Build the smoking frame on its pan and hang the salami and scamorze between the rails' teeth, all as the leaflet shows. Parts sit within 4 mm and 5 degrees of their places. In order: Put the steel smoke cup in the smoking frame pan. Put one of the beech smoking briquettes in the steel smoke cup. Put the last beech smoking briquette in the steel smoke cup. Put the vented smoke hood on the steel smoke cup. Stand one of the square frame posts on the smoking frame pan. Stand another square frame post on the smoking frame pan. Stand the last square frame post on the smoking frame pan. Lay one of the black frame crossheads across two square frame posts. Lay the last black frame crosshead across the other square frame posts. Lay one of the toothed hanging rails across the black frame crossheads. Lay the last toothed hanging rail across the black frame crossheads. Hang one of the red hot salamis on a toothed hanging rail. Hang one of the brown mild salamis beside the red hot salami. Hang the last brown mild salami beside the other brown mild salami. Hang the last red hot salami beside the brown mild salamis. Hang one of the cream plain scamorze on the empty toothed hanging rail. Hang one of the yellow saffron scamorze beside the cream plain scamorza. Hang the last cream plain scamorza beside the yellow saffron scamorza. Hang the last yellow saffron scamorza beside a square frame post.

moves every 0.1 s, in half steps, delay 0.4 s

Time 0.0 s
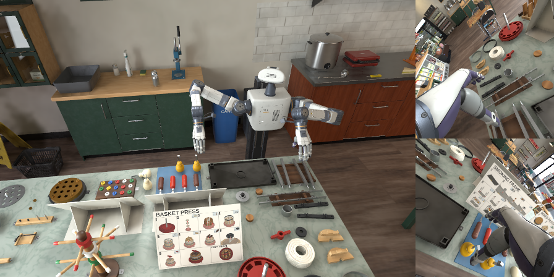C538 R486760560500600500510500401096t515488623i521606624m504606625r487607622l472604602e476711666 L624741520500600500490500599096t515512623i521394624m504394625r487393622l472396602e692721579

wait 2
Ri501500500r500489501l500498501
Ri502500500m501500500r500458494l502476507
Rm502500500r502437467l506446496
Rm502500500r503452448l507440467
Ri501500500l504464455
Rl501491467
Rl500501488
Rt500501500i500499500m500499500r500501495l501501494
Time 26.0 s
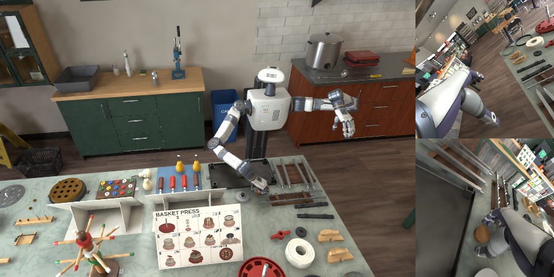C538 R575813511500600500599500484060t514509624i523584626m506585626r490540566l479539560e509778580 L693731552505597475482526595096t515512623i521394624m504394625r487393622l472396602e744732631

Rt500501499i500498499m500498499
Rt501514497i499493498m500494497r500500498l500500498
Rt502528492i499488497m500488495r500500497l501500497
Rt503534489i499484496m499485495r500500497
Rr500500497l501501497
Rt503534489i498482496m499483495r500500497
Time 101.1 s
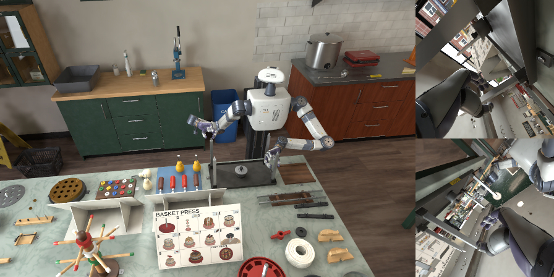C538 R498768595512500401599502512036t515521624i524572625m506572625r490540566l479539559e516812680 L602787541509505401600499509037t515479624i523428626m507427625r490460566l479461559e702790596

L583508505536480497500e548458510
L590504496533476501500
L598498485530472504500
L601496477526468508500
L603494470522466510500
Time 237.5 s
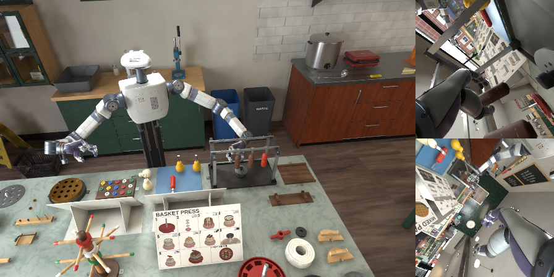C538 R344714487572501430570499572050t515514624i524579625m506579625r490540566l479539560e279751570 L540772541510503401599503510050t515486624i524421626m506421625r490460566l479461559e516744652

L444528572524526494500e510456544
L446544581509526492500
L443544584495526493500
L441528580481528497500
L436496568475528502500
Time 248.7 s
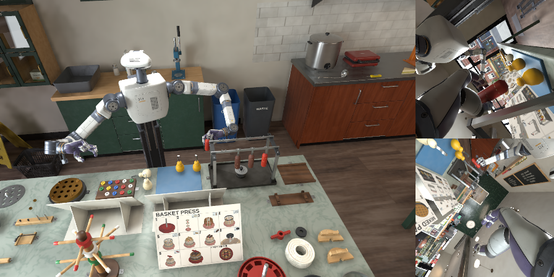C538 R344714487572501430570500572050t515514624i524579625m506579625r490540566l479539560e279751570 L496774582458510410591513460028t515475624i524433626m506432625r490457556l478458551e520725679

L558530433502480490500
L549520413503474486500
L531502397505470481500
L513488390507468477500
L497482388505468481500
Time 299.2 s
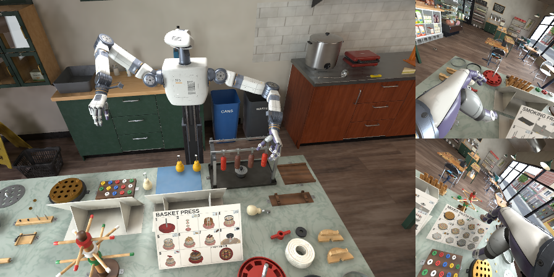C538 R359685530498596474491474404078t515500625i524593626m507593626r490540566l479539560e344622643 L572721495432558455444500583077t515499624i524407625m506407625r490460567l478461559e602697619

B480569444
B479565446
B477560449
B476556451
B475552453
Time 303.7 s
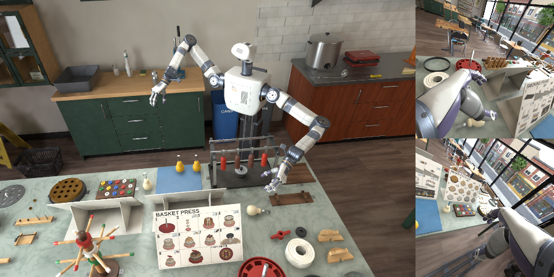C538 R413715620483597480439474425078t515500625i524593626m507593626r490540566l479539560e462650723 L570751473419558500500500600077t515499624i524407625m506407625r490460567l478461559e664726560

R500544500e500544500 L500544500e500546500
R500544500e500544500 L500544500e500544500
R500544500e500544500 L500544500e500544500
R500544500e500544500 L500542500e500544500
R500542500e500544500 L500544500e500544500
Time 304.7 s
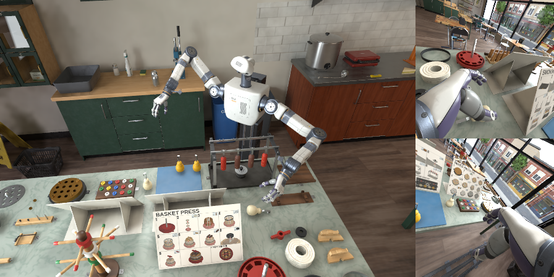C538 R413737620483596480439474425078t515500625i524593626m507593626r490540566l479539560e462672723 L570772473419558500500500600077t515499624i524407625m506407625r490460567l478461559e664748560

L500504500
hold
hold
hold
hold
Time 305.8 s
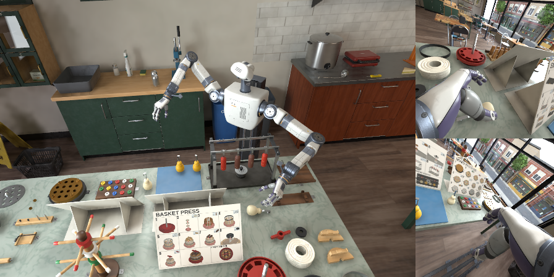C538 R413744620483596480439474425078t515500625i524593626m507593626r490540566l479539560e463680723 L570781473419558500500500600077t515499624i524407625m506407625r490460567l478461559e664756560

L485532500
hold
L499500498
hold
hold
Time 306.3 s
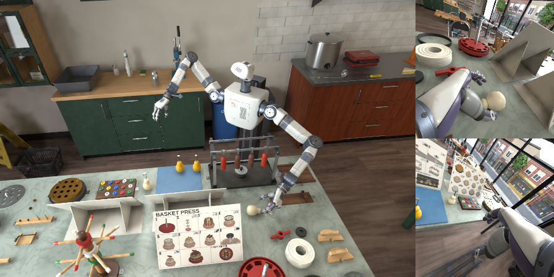C538 R413744620483596480439474425078t515500625i524593626m507593626r490540566l479539560e463680723 L571800473418558500500500600077t515499624i524407625m506407625r490460567l478461559e663763561

L481516502500496500500
L464528503500494500500
L455534502500494500500
L462528499498494501500
L470524500
L474520500
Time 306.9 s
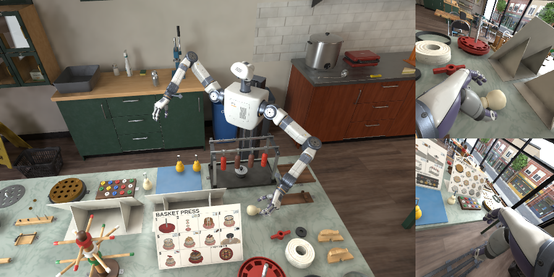C538 R413744620483596480439474425078t515500625i524593626m507593626r490540566l479539560e463680723 L570803473419558499499500600077t515499624i524407625m506407625r490460567l478461559e661765561

L485512500
hold
Ll500500501
hold
L498504501
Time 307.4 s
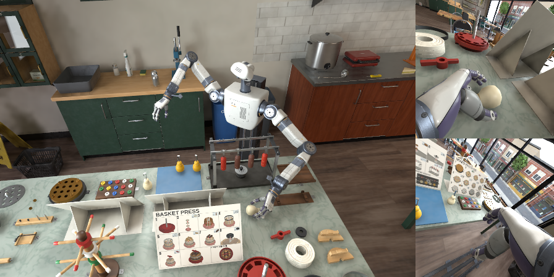C538 R413744620483596480439474425078t515500625i524593626m507593626r490540566l479539560e463680723 L561809473418558496495501600077t515499624i524407625m506407625r490460566l478461559e655774560

hold
Lt502485500i497514500m498512500r500500499
Lt503483500i498515500
Lt502486500i499514500m498511500
Lt501493500i500509500m499510500
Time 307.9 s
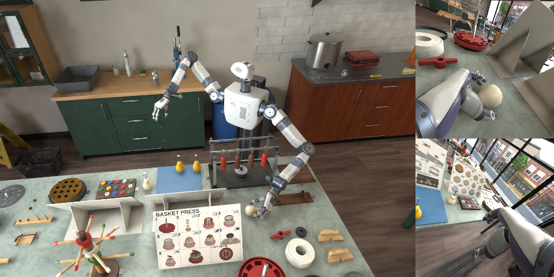C538 R413744620483596480439474425078t515500625i524593626m507593626r490540566l479539560e463680723 L560809473419558495495501600077t515499624i524407625m506407625r490460566l479461559e654775560

Lt501490499i499512499m500508500
Lt502486498m500507500
Lt502484498m501509499
Lt502482498
Lt501481497
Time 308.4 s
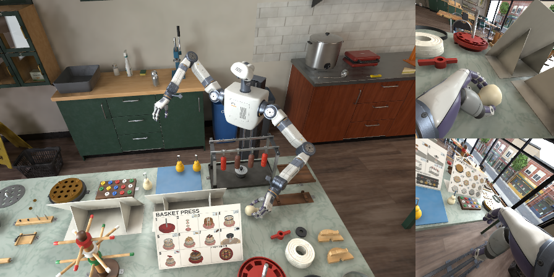C538 R413744620483596480439474425078t515500625i524593626m507593626r490540566l479539560e463680723 L560809473419558496495501600050t517486625i522421626m504422626r490460566l479461559e654775560

Lt501479497l500500501
hold
hold
Lt499498499i500505499m500504499
Lt500501500i500501500m500501500l500500499
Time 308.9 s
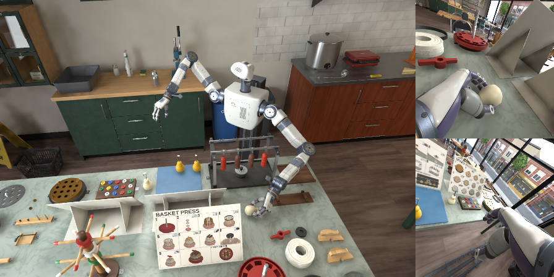C538 R413744620483596480439474425078t515500625i524593626m507593626r490540566l479539560e463680723 L560809473419558495495501600047t518485625i521422626m504424626r490460566l479461559e654775560

Lt500502500i500498500m500498500l500500499
Lt500502500i500495500m500495500l499500500
Lt500508500i500489500m500486499l500500501
Lt498511500i501490500m501487499
Lt498506500i502495500m502493499r500500501
hold
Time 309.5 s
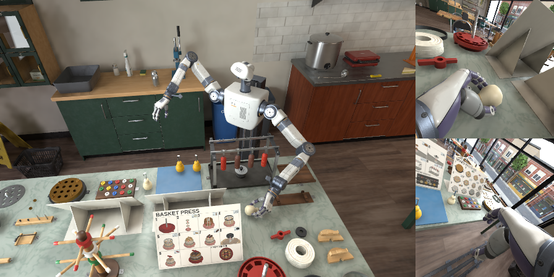C538 R413744620483596480439474425078t515500625i524593626m507593626r490540566l479539560e463680723 L560810473419558496495501600052t518488625i521420626m504423627r490460565l479461559e654775560

hold
Lt499499500
L507498501
L522486501
L533474501502500499500
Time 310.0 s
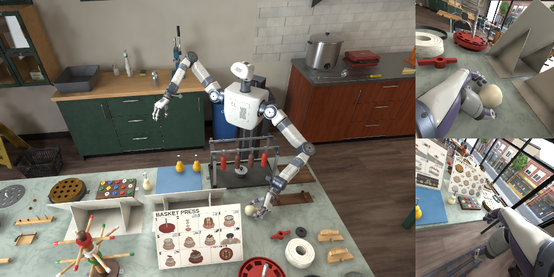C538 R413744620483596480439474425078t515500625i524593626m507593626r490540566l479539560e463680723 L560810473419558496495501600071t516497625i523411626m506410625r490460566l479461559e654775560

L537464499500502496500
L530464498501506487500
L519462494500510480500
L508464492501514478500
L501470493502512479500
L502478495500508485500
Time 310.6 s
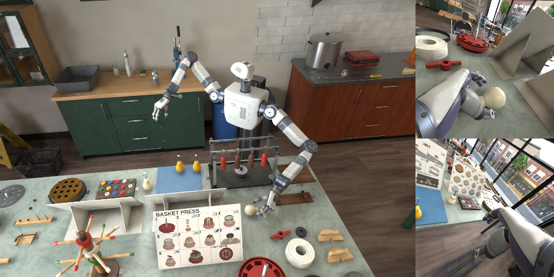C538 R413744620483596480439474425078t515500625i524593626m507593626r490540566l479539560e463680723 L565806473419559496496500600070t515496625i523411626m506410625r490460566l479461560e658769561

L502488499499504492500
L502496499
hold
hold
hold
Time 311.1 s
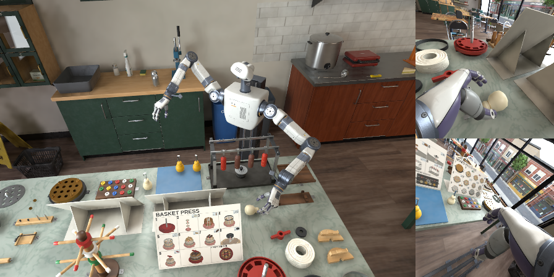C538 R413744620483596480439474425078t515500625i524593626m507593626r490540566l479539560e463680723 L568798472430571503504500600070t515496625i523411626m506410625r490460566l479461560e658763557

Lt500502500i500498500m500499500
Lt500507500i499492500m500495500r500502511l500501504
Lt500512499i498488499m499489500r498487541l501500525
Lt500513498i498490499m498486500r497453553l497476545
Lt500509498i499493499m498489500r497436538l492441537
Li500496499r499450512l493439514
Lr501480499l497465497
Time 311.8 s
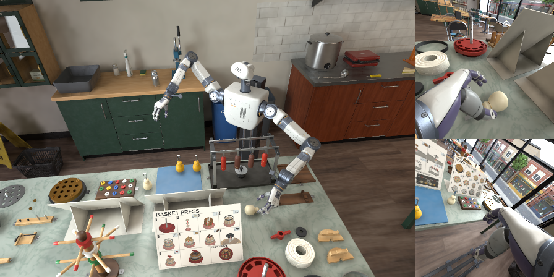C538 R413744620483596480439474425078t515500625i524593626m507593626r490540566l479539560e463680723 L568798472430572503505500600076t515499625i523407626m506408626r490461570l479461561e658763557

Lr501492498l500489496
Ll500495497
hold
hold
hold
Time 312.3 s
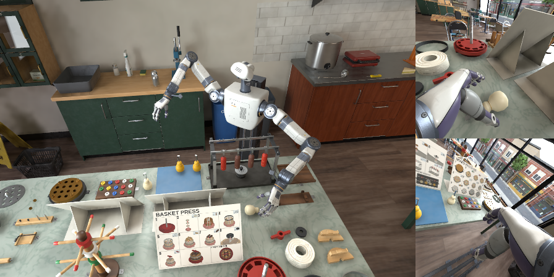C538 R413744620483596480439474425078t515500625i524593626m507593626r490540566l479539560e463680723 L568798472430572503505500600096t515512623i521396625m504394626r487398623l472401605e658763557

hold
hold
hold
hold
hold
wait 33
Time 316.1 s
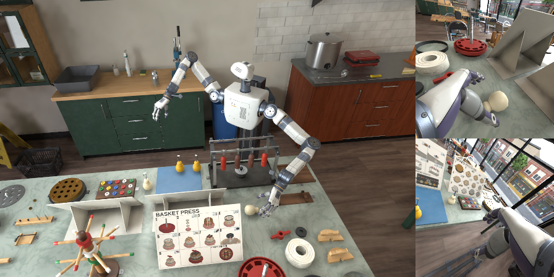C538 R413744620483596480439474425078t515500625i524593626m507593626r490540566l479539560e463680723 L568798472430572503505500600096t515512623i521396625m504394626r488394622l472397603e658763557

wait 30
L498502501t500498501i500501500m500501500r500501500l500501501
L486514502t500490502i500511501m500512500r500512500l500504502
L472530506501500502500i500509500l500507503
L461540506i500502499m500509499r500504500l500506503
L461540506501498502500t500497500i500500499r500502500
L466534506t500497500m500501500
L474526505t500496500i500504500m500501500
L479522503501500502500t500499499i500501500m500500501
L481518502t500496500i500503500m500502500
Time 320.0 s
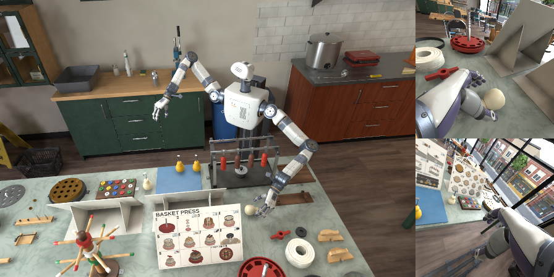C538 R413744620483596480439474425078t515500625i524593626m507593626r490540566l479539560e463680723 L563804473430571503505500600082t515502625i521405625m504406625r488404622l472404606e656766556

L487512501t500501500i500499500m500499500
Lm500499500
Lm500499500
L500500500
hold
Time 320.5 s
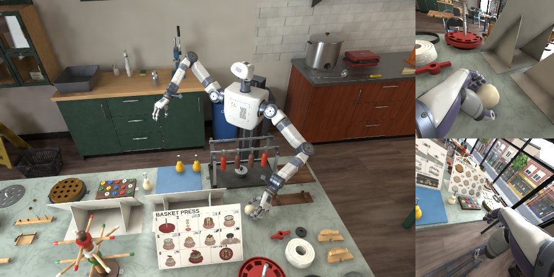C538 R413744620483596480439474425078t515500625i524593626m507593626r490540566l479539560e463680723 L557809474429570503504499600074t515498625i521409625m504408625r488406622l472405607e651771556

Lt502486500i500514501m500513500
Lt503482500i500515500m500512500
Lt502486500i500515500m500512500
Lt501492500i500512499m500511500
Lt502488499i500515499m500510500
Lt502486498i500514498m500511499
Li499514498m500512498
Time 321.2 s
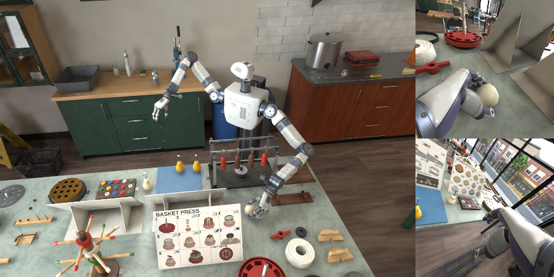C538 R413744620483596480439474425078t515500625i524593626m507593626r490540566l479539560e463680723 L556810474429570503504500600056t516488625i521418626m504416626r488406622l472405607e650772556

Li499514498
Lt501483498i499512498m501509498
Lm501507498
hold
hold
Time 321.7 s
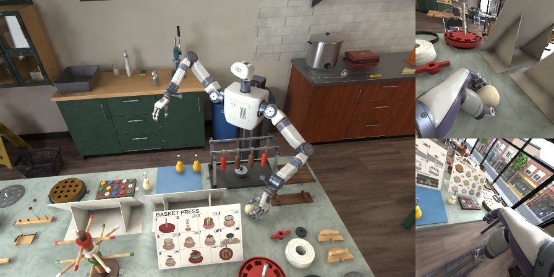C538 R413744620483596480439474425078t515500625i524593626m507593626r490540566l479539560e463680723 L556810474429570503504500600051t518490625i521424626m504425626r488406622l472405607e650772556

L502470499500498500500
L502442499503496501500
L508428499513490505500
L511440500525484507500
L514458498532480508500
L512470497534478509500
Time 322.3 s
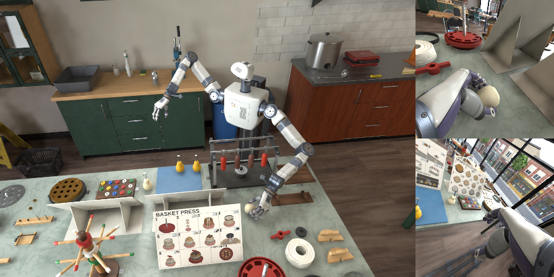C538 R413744620483597480439474425078t515500625i524593626m507593626r490540566l479539560e463680723 L557807474429570503503499600051t518492625i521425626m504427626r488406622l472405607e650772556

L514476498534478509500
L514476498534478509500
L514478498533478510500
L513478499533476510500
L513480499534476509500
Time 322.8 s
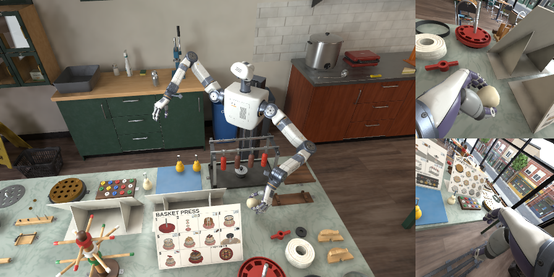C538 R413744620483597480439474425078t515500625i524593626m507593626r490540566l479539560e463680723 L559795473424565507489477597051t518492625i521425626m504427626r488406622l472405607e652767554

L513480499534476509500
L511482500534478509500
L509484500532478508500
L507486501532478508500
L507488501534476507500
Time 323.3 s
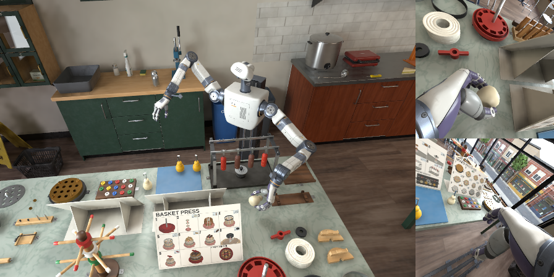C538 R413744620483596480439474425078t515500625i524593626m507593626r490540566l479539560e463680723 L562790473418556508474450582050t518491625i521425626m504427626r488406622l472405607e650764552

L507490501534476507500
L505492502534476507500
L504494500534474507500
L503494501534474507500
L503496501531476506500
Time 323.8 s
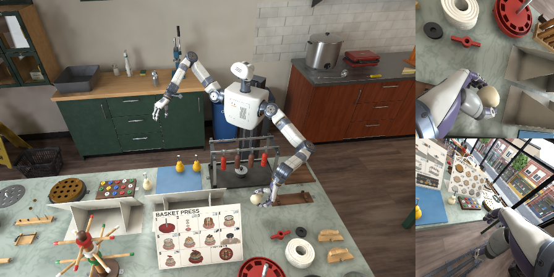C538 R413744620483596480439474425078t515500625i524593626m507593626r490540566l479539560e463680723 L564786473412548506464427559050t518491625i521425626m504426626r488406622l472405607e648763550

L502498504531476506500
L501498502533474505500
L501500502533474505500
L499502503533476505500
L500502504531476506500
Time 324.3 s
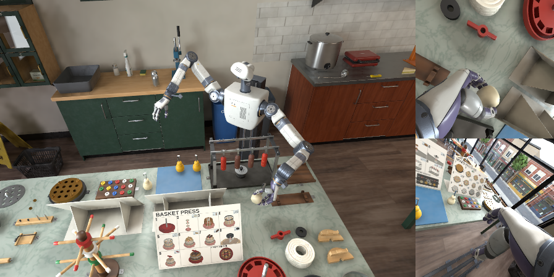C538 R413744620483597480439474425078t515500625i524593626m507593626r490540566l479539560e463680723 L565785473409542499460413528050t518491625i521425626m504426626r488406622l472405607e645762548

L497502503533474505500
L499504503533474505500
L497506503533474505500
L497506503531474506500
L495506504531474506500
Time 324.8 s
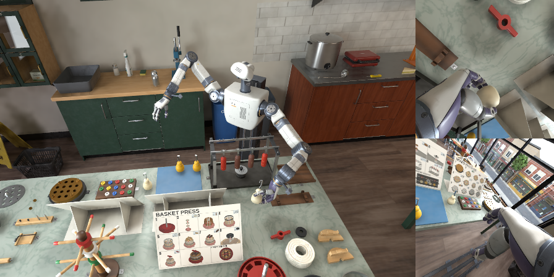C538 R413744620483597480439474425078t515500625i524593626m507593626r490540566l479539560e463680723 L565785473408539491462408495050t518491625i521425626m504426626r488406622l472405607e641762546

L497506503533474505500
L495508504533474505500
L495510504533474505500
L494512507531474506500
L496512506531474506500
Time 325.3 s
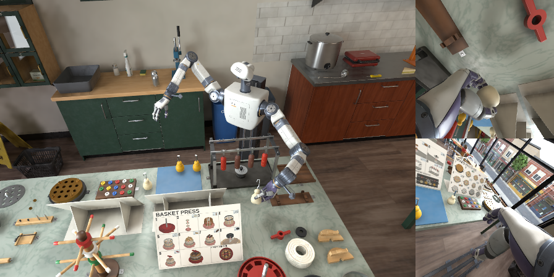C538 R413744620483596480439474425078t515500625i524593626m507593626r490540566l479539560e463680723 L564786474410538481471412462050t518491625i521425626m504426626r488406622l472405607e638763544

L493514505531474506500
L493514505533474505500
L492516506533474505500
L492518506533474505500
L492520506531474506500
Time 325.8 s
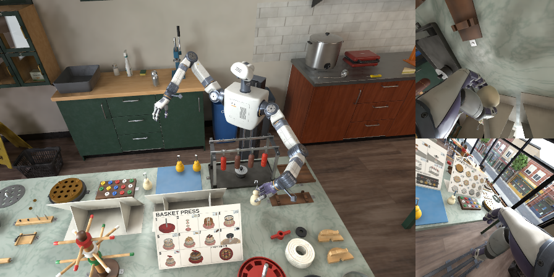C538 R413744620483596480439474425078t515500625i524593626m507593626r490540566l479539560e463680723 L563789475413541472486425435050t518491625i521425626m504426626r488406622l472405607e635765544

L492522506531472506500
L492522506531472506500e492524508
L490522507531472506500
L490524507531474506500
R500500500 L490524507531474506500
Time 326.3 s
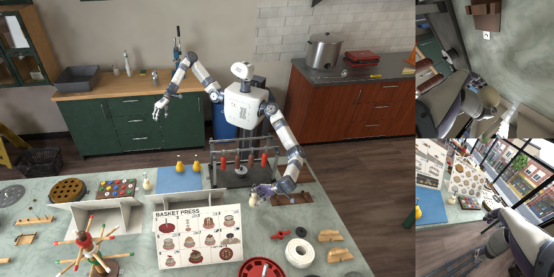C538 R413744620483597480439474425078t515500625i524593626m507593626r490540566l479539560e463680723 L561794476418546465506446416050t519491625i521425626m504426626r488406622l472405607e633767544

L490524507531474506500
L492526506528474505500
L493534505521480504500
L495540504514488503500
L499530503
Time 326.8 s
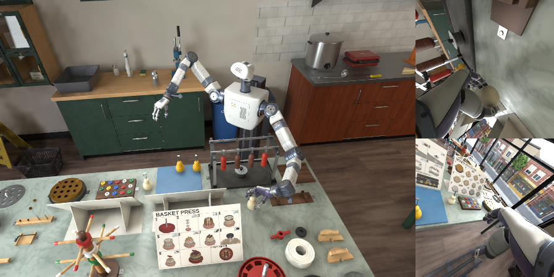C538 R413744620483596480439474425078t515500625i524593626m507593626r490540566l479539560e463680723 L559800477425552460529470409050t519491625i521425626m504427626r488406622l472405607e632772546

L500514500
hold
hold
hold
hold
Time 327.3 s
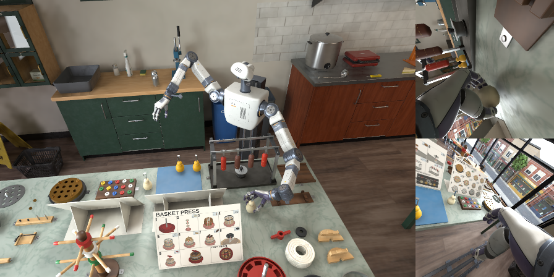C538 R413744620483597480439474425078t515500625i524593626m507593626r490540566l479539560e463680723 L558808478429556458540484410050t519491625i521425626m504427626r488406622l472405607e631776548

L500498500
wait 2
L500502504498498501500
L501506506495496502500
L501510506
L502512504498498501500
L500512500
L500512500
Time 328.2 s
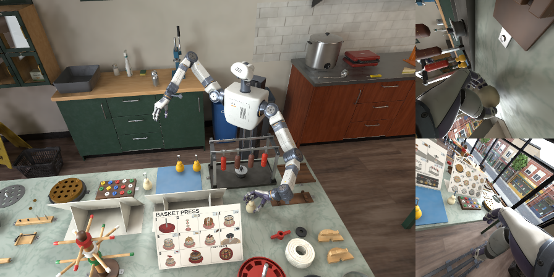C538 R413744620483597480439474425078t515500625i524593626m507593626r490540566l479539560e463680723 L558808478429556457541483410050t519491625i521425626m504427626r488406622l472405607e631777548

hold
L501502502
L500500500
L500500500
hold
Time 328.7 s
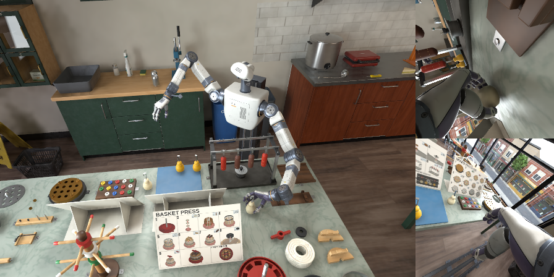C538 R413744620483597480439474425078t515500625i524593626m507593626r490540566l479539560e463680723 L558811478429555456542482411050t519491625i521425626m504427626r488406622l472405607e633778550

hold
Lt500487499i500508499m500505499
Lt500495500i500503500m500502500
Lt500501500i500499500m500499500r500499500l500499500
L503498501t500503500i500497500m500497500r500496500l500497499
L510494507t500505500i500495500m500495500r500494500l500495498
L519486513t498514500i500481499m500481499r500492500l500492496
L530476519t497510500i500484499r500493500
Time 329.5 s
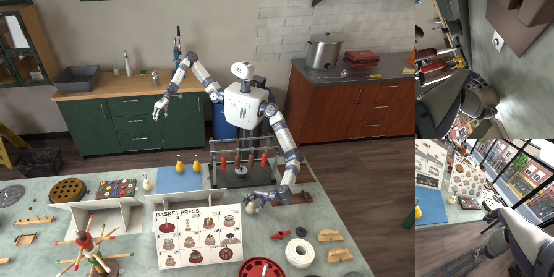C538 R413744620483596480439474425078t515500625i524593626m507593626r490540566l479539560e463680723 L558811478429555456542482411052t519492625i521424626m504426626r488406622l472405607e633778550

L538466523t497501499i500491499m500489499r500498500l500498499
L538456523t498495500i500499500r500503500l500503502
L530446519t499496500i500501500r500507500l500506503
L519432513r500508500l500507503
L510422507r500506500l500504502
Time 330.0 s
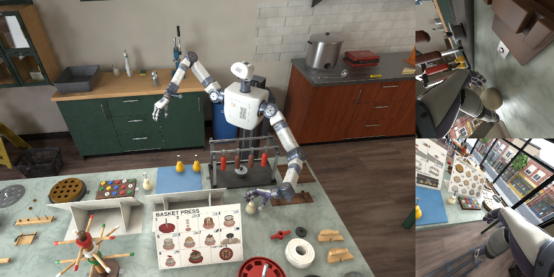C538 R413744620483596480439474425078t515500625i524593626m507593626r490540566l479539560e463680723 L562808481429555455542482411083t517505625i521406625m504407626r488396622l472397603e637778552

L503426501
L502438499
L500466500
L500486500
hold
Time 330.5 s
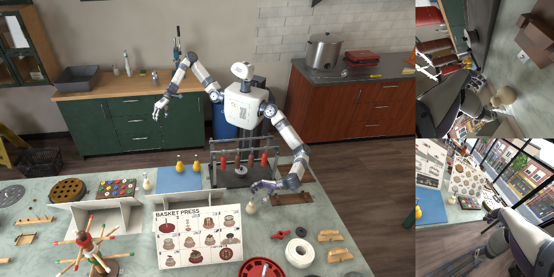C538 R413744620483596480439474425078t515500625i524593626m507593626r490540566l479539560e463680723 L568792485429555455542482411078t516500625i521407625m504406625r488405622l472404607e646773553

hold
Li499499500m500501500
Lt499503500i498496500m500514497r500508500l500502501
Lt499507500i496492500m501533484r500533491l502520504
Lt500510499i496490499m502544463r501550467l506546492
Lt500508498i496493498m502530458r502540452l507552465
Lm501514473r502517459l504530452
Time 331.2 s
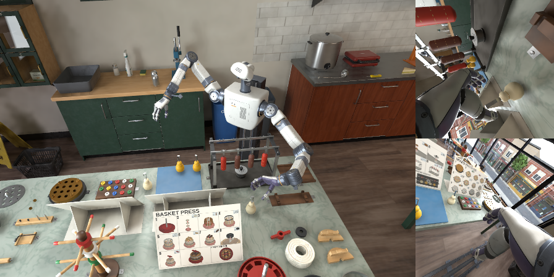C538 R413744620483596480439474425078t515500625i524593626m507593626r490540566l479539560e463680723 L568786485429555456542482411078t516500625i521406625m504407625r488406622l472405607e647770552

Lr501503482l500507466
Lm500501494r500500497l500499488
Lr500500498l501500498
Lr500499497l500499497
Ll500499497
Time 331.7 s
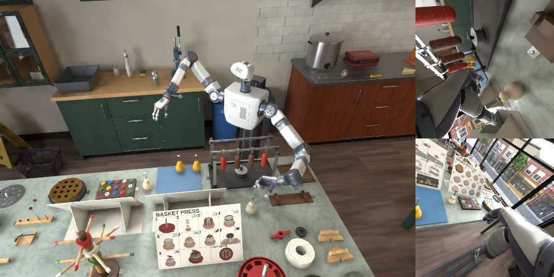C538 R413744620483596480439474425078t515500625i524593626m507593626r490540566l479539560e463680723 L568786485429555456542482411071t515511623i515395624m506455581r490460574l479463575e647770552

Lr500500498
hold
R500496500 L500496500
R500490500e500490500 L500490500e498494501
R500478500e500478500 L500478500e496482502
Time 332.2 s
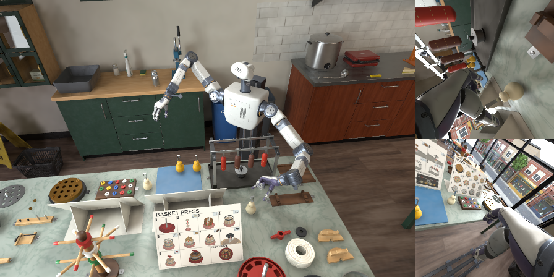C538 R413744620483596480439474425078t515500625i524593626m507593626r490540566l479539560e463680723 L568786485429555456542482411071t515512623i515395624m506456575r490460567l479461560e647770552

R500466500e500464500 L500468500e498468501
R500458500e500458500 L502458499e500458500
R500450500e501454502 L502448499e500452500
R500444500e503452501 L500442500e499450498
R500446500e503454501 L500448500e500452500
R500452500e501456502 L500454500e500456500
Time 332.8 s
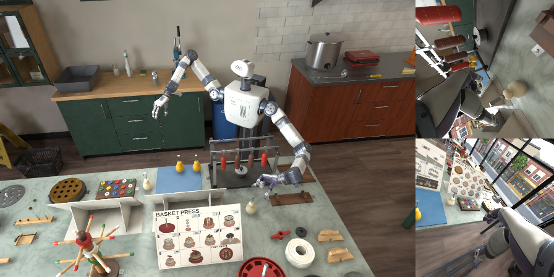C538 R413739620483596480439474425078t515500625i524593626m507593626r490540566l479539560e463677723 L568781485429555456542482411071t515512623i515395624m506456575r490460567l479461560e646767552

R500454500e500456500 L500456500e500456500
R500454500e500454500 L500454500e500454500
R500456500e500454500 L500456500e501454502
R500456500e500454500 L500454500e500454500
R500456500e500454500 L500456500e500456500
